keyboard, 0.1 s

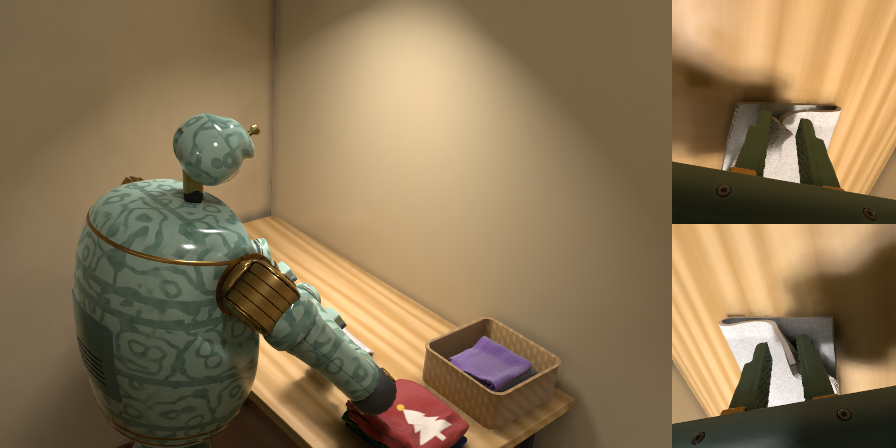R 59 1005 1421, 43 85 31, -69 53 -49, 24. L -69 1007 1632, 41 87 29, 72 -50 49, 24. Base. Camera 1041, 2 42 91, 100 -6 0

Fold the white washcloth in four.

R> x1
